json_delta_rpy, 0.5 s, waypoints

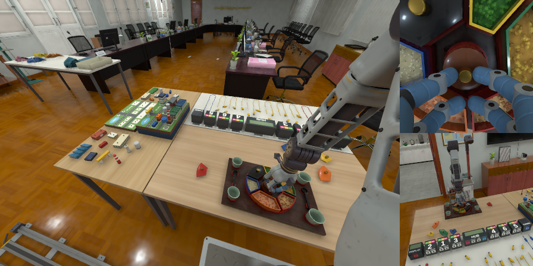R 611 -41 81, -1 0 -100, 28 -96 0, 15, tips 18 -16 147, 18 15 147, -18 9 144, -18 -9 144. Base. Head 15 42. Camera 246 212 674, 71 19 -67, 26 -97 0

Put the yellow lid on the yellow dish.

{"arm": {"position": {"x": 25.8, "y": -30.3, "z": 27.5}, "rotation": {"roll": 0.0, "pitch": -0.1, "yaw": -4.3}, "grip": 0.22, "thumb": {"thumb_x": 0.0, "thumb_y": -5.6, "thumb_z": 0.0}, "index": {"index_x": 0.0, "index_y": 6.7, "index_z": -0.6}, "middle": {"middle_x": 0.0, "middle_y": 12.1, "middle_z": 2.3}, "ring": {"ring_x": 0.0, "ring_y": -12.1, "ring_z": 2.3}}, "base": {"forward": 0.0, "left": 0.2, "turn_left": 0.0}, "head": {"pan": 0.1, "tilt": -0.1}}
